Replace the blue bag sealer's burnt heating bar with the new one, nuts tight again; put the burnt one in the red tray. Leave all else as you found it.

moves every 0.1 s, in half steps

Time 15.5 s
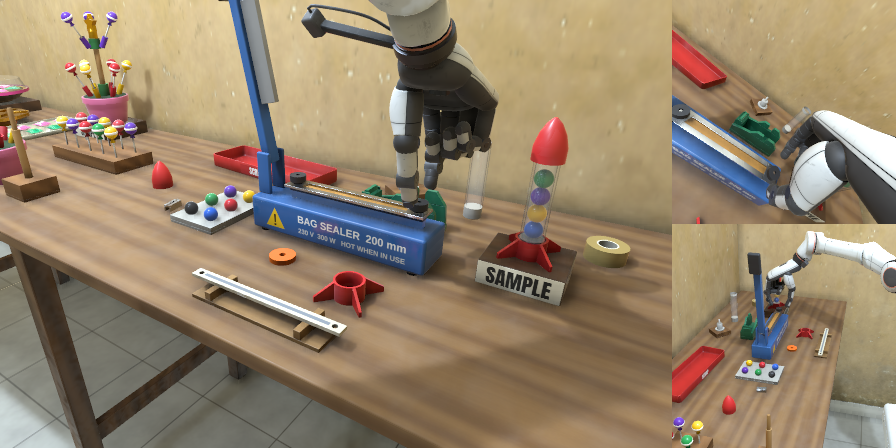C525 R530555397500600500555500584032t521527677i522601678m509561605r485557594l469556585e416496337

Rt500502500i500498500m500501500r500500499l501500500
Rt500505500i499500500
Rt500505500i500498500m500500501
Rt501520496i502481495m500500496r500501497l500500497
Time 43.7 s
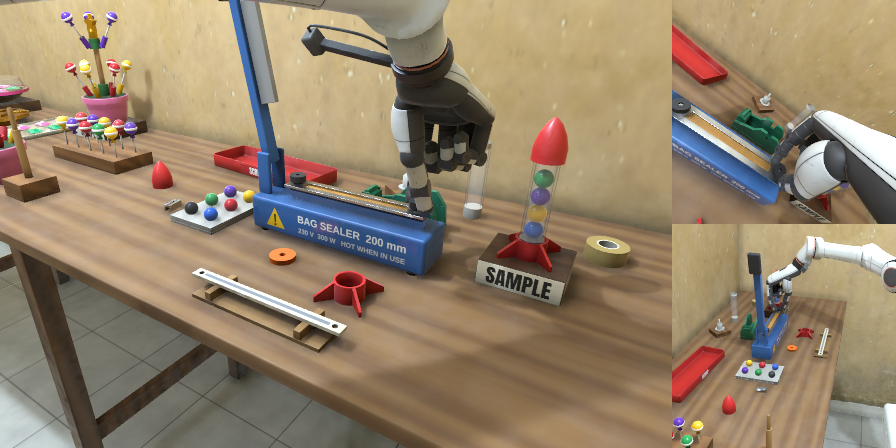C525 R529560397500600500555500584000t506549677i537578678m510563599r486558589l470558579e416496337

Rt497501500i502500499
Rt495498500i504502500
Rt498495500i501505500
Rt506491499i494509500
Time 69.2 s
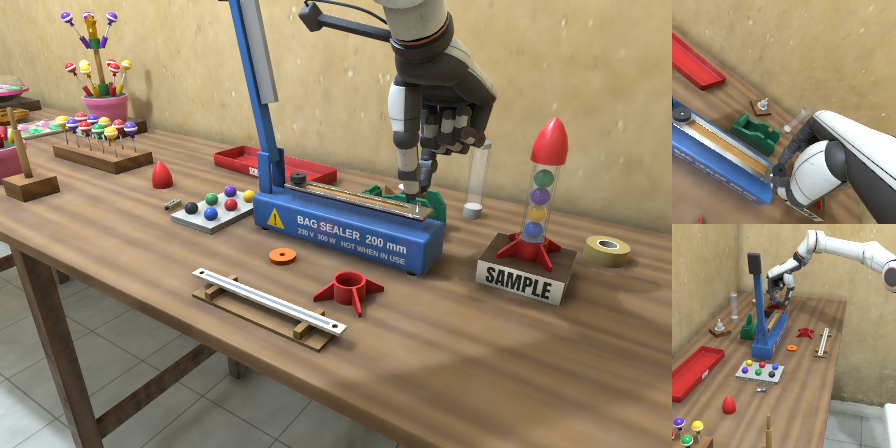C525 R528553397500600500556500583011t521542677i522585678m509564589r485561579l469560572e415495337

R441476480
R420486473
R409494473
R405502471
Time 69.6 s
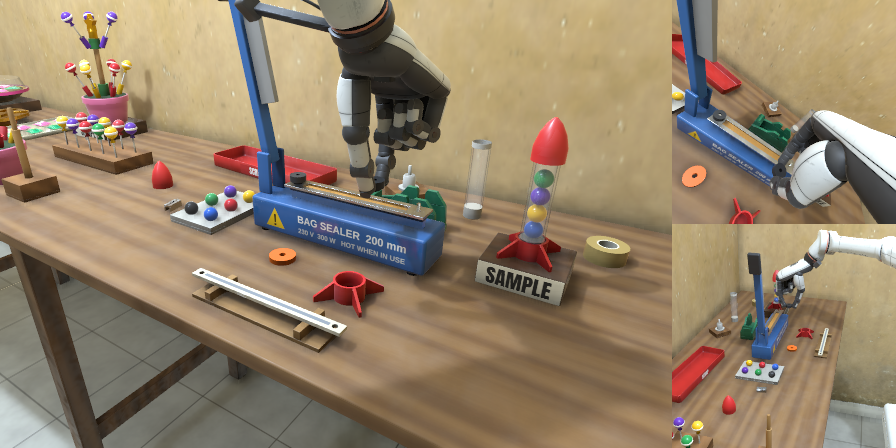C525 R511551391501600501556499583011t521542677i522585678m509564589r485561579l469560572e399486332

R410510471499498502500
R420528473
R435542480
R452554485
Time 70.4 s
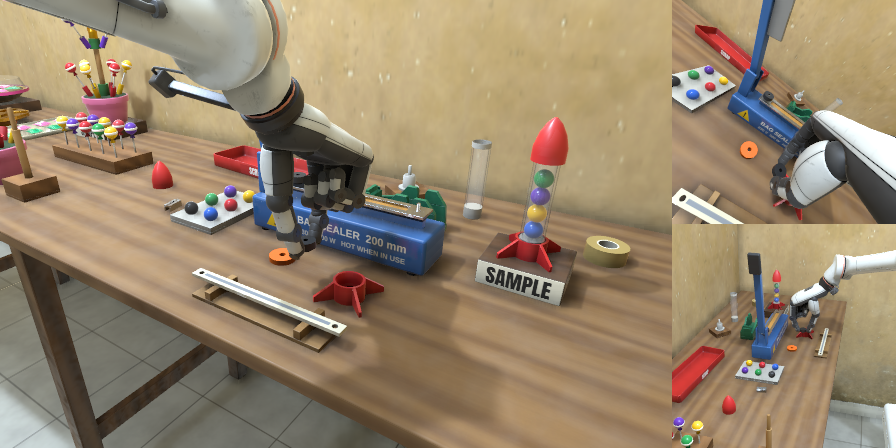C525 R490571385500600500555500583011t521542677i522585678m509564589r485561579l469560572e380481326

R495550498
R498542499
R498530499
R498516499t502511497
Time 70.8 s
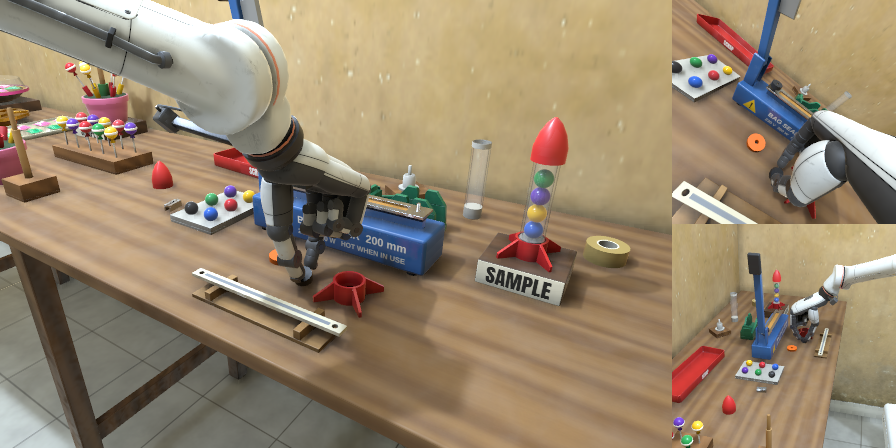C525 R490579385500600500555500583001t522548675i523578676m509564589r485561580l469560572e382482327

Rt501506499i501494499
Rt500501500i500500501m500500501l501499501
Rm500499504r500499502l501499502
Rm500499505r500499503l501498503
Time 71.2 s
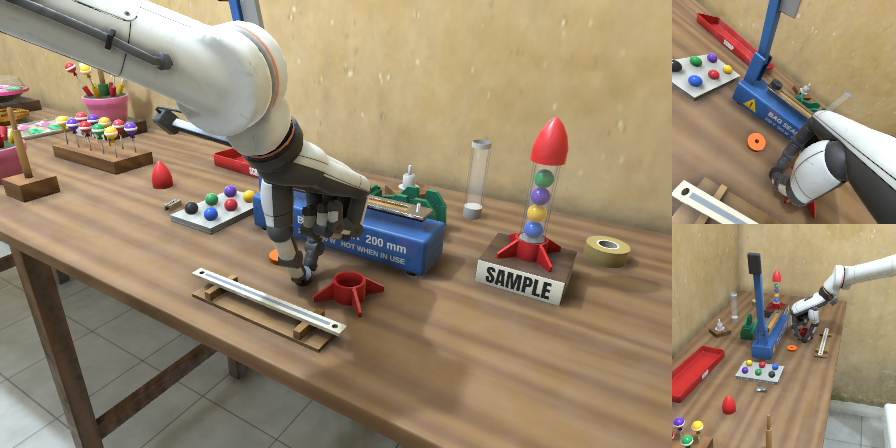C525 R490579385500600500555500583001t522548676i523579677m509563591r485560581l469559573e382482327

Rt500503500i500496499r500499503l501499503
Rm500500503r500500503
R497506501r500500502
R497510501t501504499l501500501
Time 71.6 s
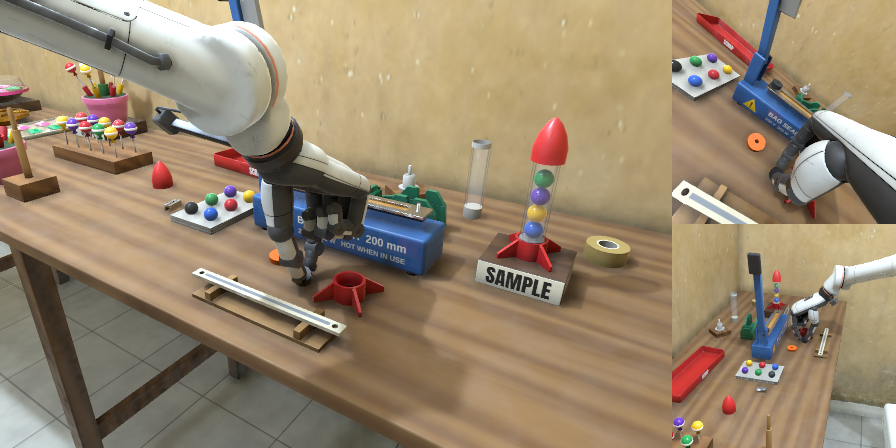C525 R490579385500600500555500583001t521548676i523578677m509563595r486560584l469558576e382482327

R500498500
hold
Ri501496499
Ri500498500
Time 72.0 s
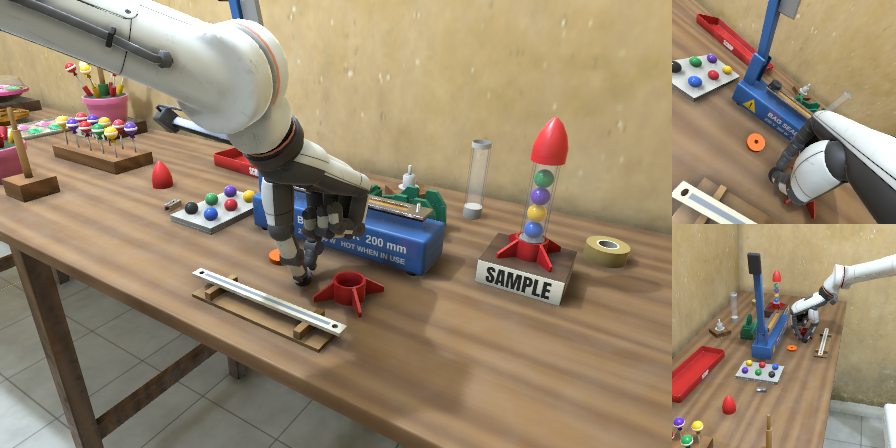C525 R490579385500600500555500583000t521550675i523576677m509563595r486560585l469558577e382482327

hold
hold
R500500500t500503500i500497499
hold
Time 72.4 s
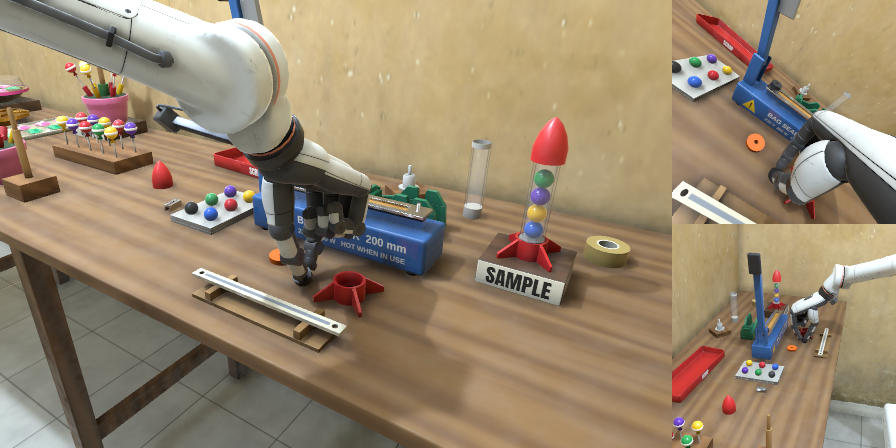C525 R490579385500600500555500583000t521550676i523576677m509563595r486560585l469558577e382482327

R498500499
Rt500504499i500497499
R500498500i501496499
hold
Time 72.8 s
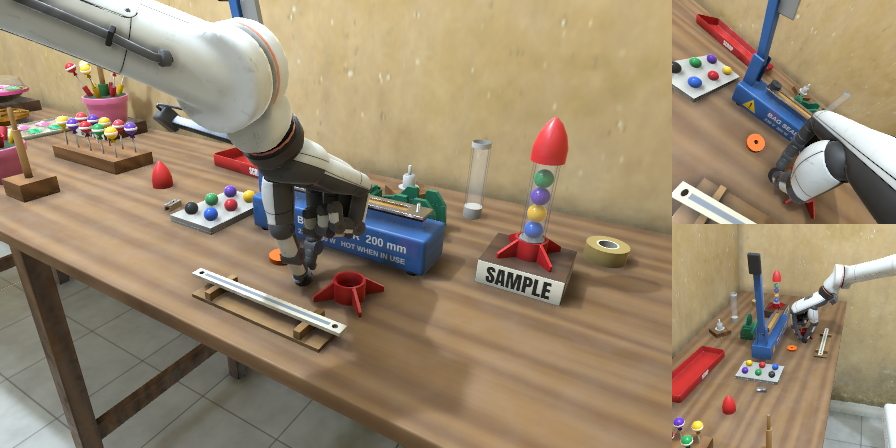C525 R490578385500600500555500583000t521551676i524576677m509563595r486560585l469558577e382482327

hold
hold
R498500499
Rt500502500i500498500
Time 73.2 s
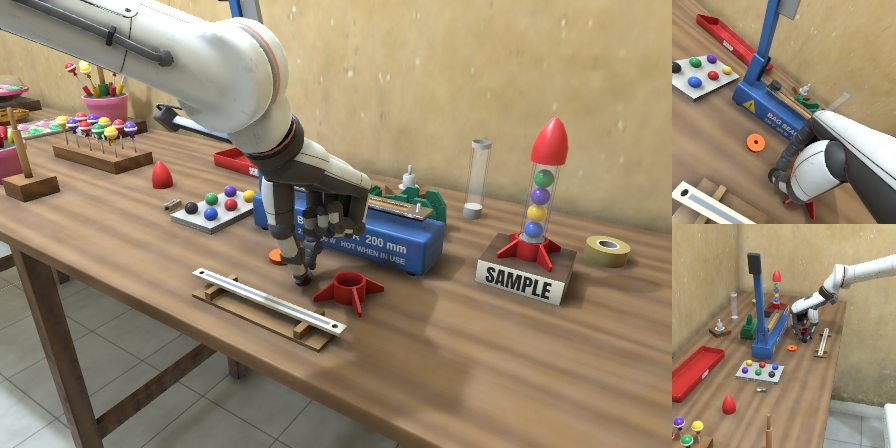C525 R490578385500600500555500583000t521551676i524576677m509563595r486560585l469558577e382482327

Rt500499500i500501500
hold
Rt500498500i500502500
Rt500497500i500502500
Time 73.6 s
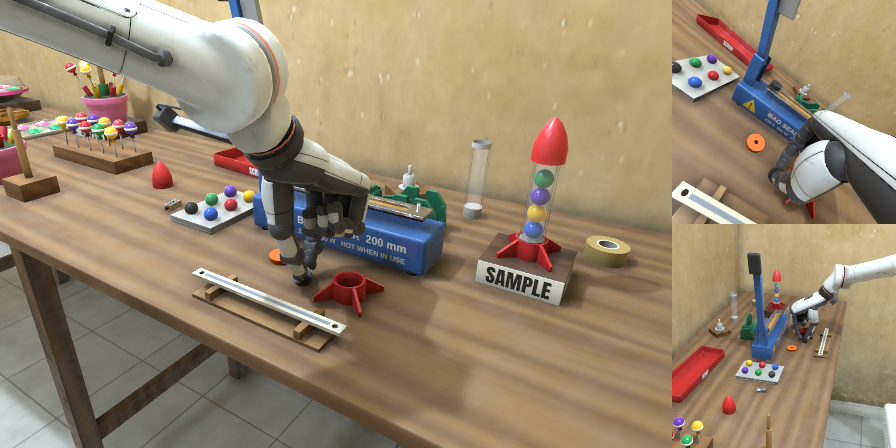C525 R490579385500600500555500583000t521550676i524577677m509563595r486560585l469558577e382482327

Rt500496500i499504500
Rt500488500i498513500m500500503r500500503l500499502
Rt501482500i498518500m500499507r500498506
Rt500487501i498516501m499499507r500498506l500499502
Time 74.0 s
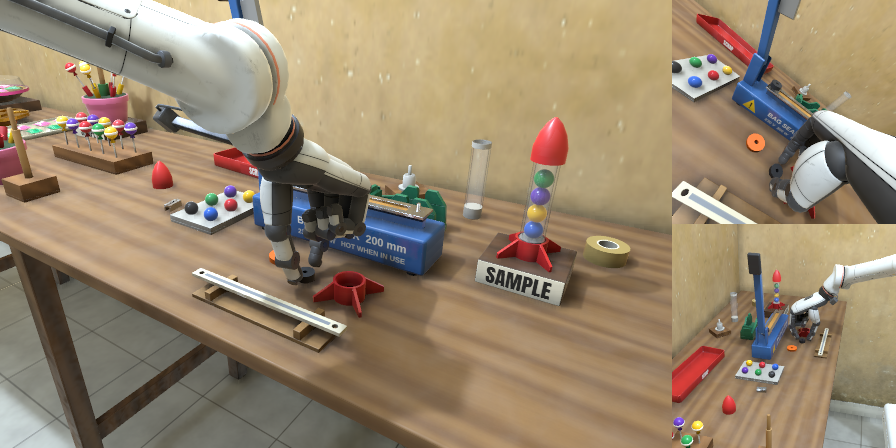C525 R490579385500600500555500583020t521536676i522592677m509562600r486558589l469557578e382482327

Rt500495501m499498505r500498505l500500502
Rm499500503r500500503l501500502
Rt500502500m500500503r500500503l501500502
Ri500501500m500501502l501500502
Rl500500502
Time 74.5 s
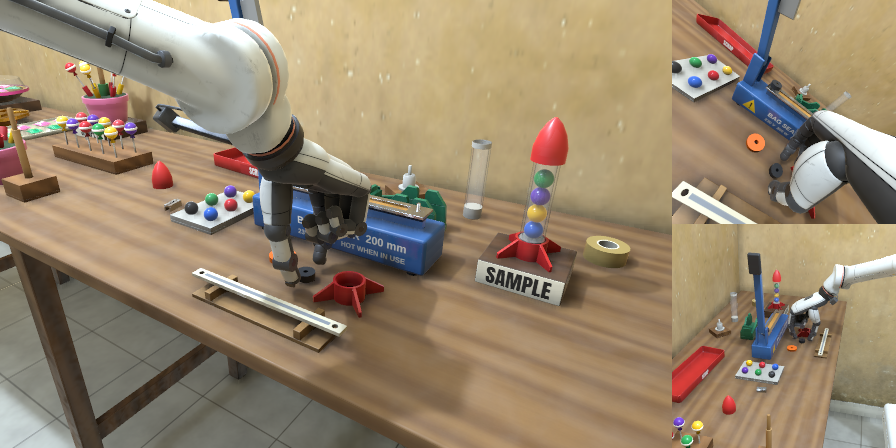C525 R490579385500600500555500583024t521535677i521598678m509561605r486557594l470557582e382482327

R500490500l500500502
R498476499
R497456501l501499502
R497434503
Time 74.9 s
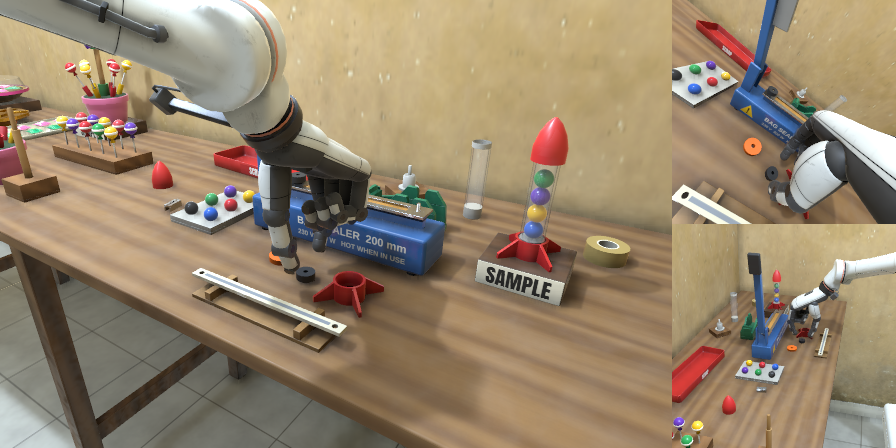C525 R490572385500600500555500583024t521535677i522598678m509562605r486557594l470556584e381481327

R498416510
R496408518
R494410534
R492416553
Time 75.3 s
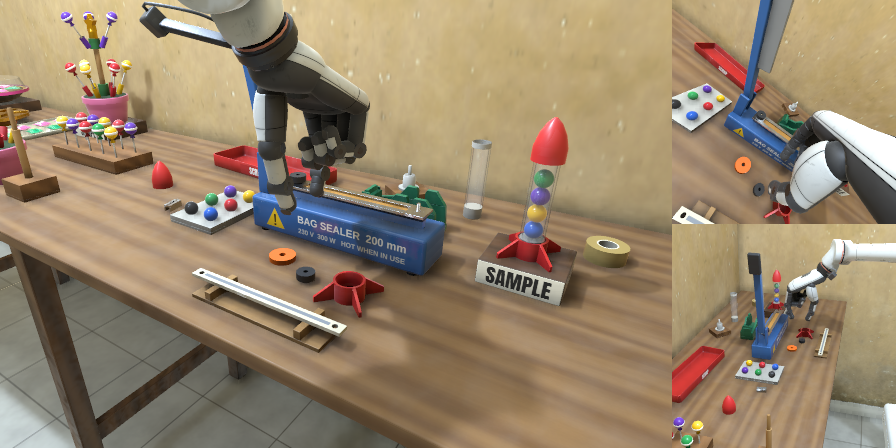C525 R489553391500600500555500583024t521535677i522598678m509562605r486557594l470556584e378481326

R487440573
R485462588
R483482598
R485494598
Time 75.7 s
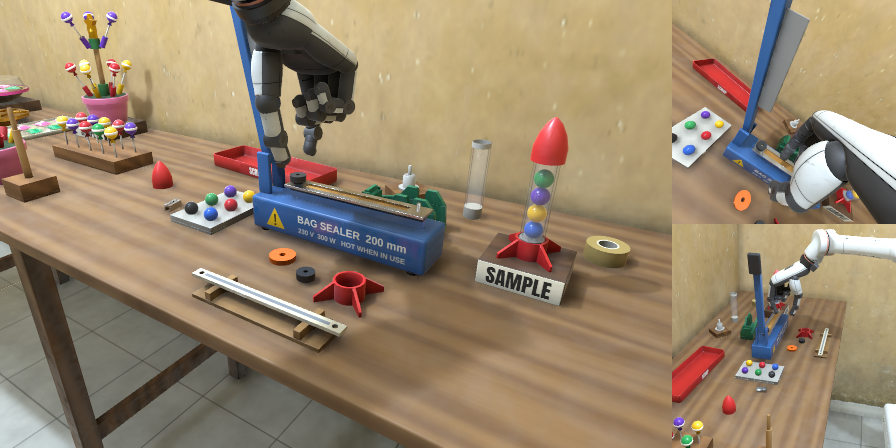C525 R486545410500600499555501583024t521535677i522598678m509562605r486557594l470556584e381482330

R484502591
R486510577
R491518555
R494526528
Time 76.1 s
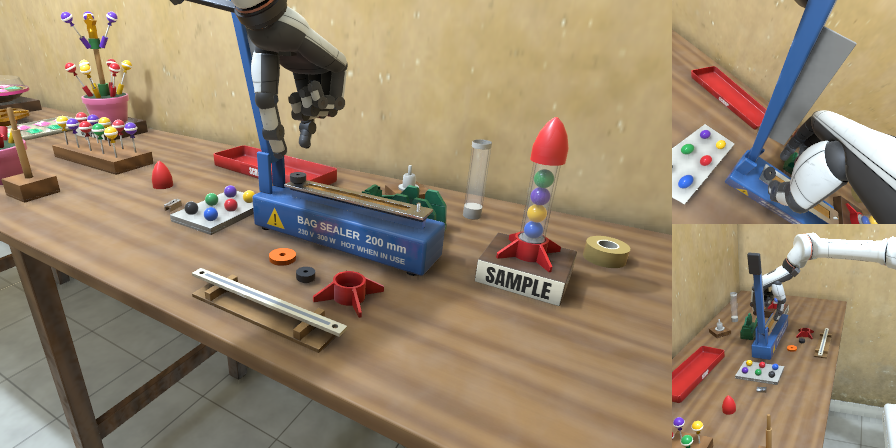C525 R484548425500600499555501584024t521535677i522598678m509562605r486557594l470556584e385483335

R497522507
R498510499
hold
hold
